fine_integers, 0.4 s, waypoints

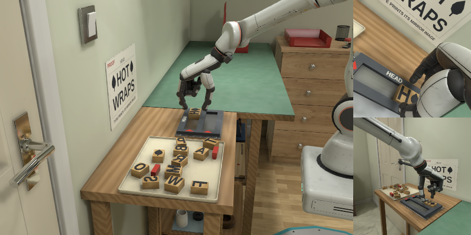R 575 -98 858, 0 -2 -100, 100 10 0, 30, tips 22 31 177, 21 103 178, 9 62 105, -14 58 93, -31 56 83. Base. Camera 286 1058 1320, 27 -88 -39, -96 -29 -1
57548,-9787,85758,21022,23161,-285,2987,2181,3108,17652,2145,10276,17838,894,6174,10464,-1441,5775,9272,-3097,5628,8252,0,0,0

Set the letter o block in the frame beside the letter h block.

57518,-9826,86117,21029,23175,-300,3005,2200,3174,17656,2132,10164,17843,881,6182,10470,-1443,5718,9396,-2993,5517,8449,0,6,0
